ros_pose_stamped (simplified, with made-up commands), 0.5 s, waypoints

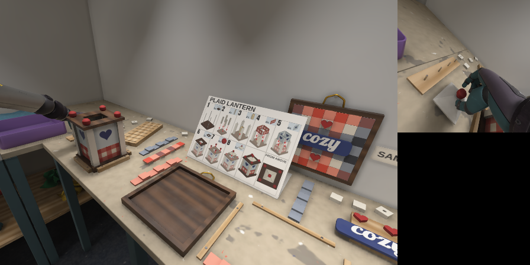R 498 642 65, 19 8 -98, 90 38 21, 22, tips 15 22 125, 15 73 125, 6 43 74, -10 40 66, -21 39 59. Base. Camera 265 -339 466, 67 62 -41, 69 -72 4
pose: {position: {x: 0.4977, y: 0.6417, z: 0.0648}, orientation: {x: 0.551, y: 0.828, z: 0.086, w: 0.058}}
gripper: {position: 0.0218}
thumb: {thumb_x: 0.0151, thumb_y: 0.0215, thumb_z: 0.1247}
index: {index_x: 0.0155, index_y: 0.0734, index_z: 0.1253}
middle: {middle_x: 0.0060, middle_y: 0.0432, middle_z: 0.0740}
ring: {ring_x: -0.0095, ring_y: 0.0401, ring_z: 0.0656}
little: {little_x: -0.0213, little_y: 0.0389, little_z: 0.0594}
base: {forward: 0.0000, left: 0.0000, turn_left: 0.000}

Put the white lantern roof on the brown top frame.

pose: {position: {x: 0.4978, y: 0.6417, z: 0.0656}, orientation: {x: 0.551, y: 0.828, z: 0.086, w: 0.058}}
gripper: {position: 0.0102}
thumb: {thumb_x: 0.0152, thumb_y: 0.0288, thumb_z: 0.1243}
index: {index_x: 0.0156, index_y: 0.0662, index_z: 0.1253}
middle: {middle_x: 0.0060, middle_y: 0.0432, middle_z: 0.0741}
ring: {ring_x: -0.0096, ring_y: 0.0405, ring_z: 0.0654}
little: {little_x: -0.0207, little_y: 0.0390, little_z: 0.0588}
base: {forward: 0.0001, left: 0.0001, turn_left: 0.000}
